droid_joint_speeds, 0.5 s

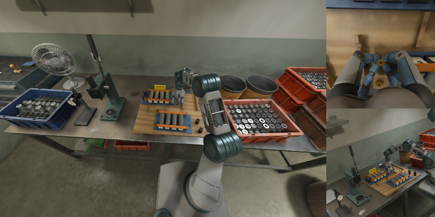R joints 23 -43 49 74 0 58 -25, 667 99 850, 0 0 -100, 71 71 0, 20, tips 0 -19 156, 19 0 157, 0 21 157, -20 0 157. Torso joints 576. Base. Head 4 50. Camera 17 169 1543, 64 5 -77, 8 -100 0

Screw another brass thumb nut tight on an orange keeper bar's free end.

[0.26, -0.31, -0.32, 0.22, -0.01, 0.10, -0.72, 0.97, 0.000, 0.000, 0.000, -0.002, 0.000, -0.001, 0.000, 0.000, 0.000, 0.002, 0.000, -0.001, 0.000, 0.000, 0.000, 0.000, 0.00, 0.00]
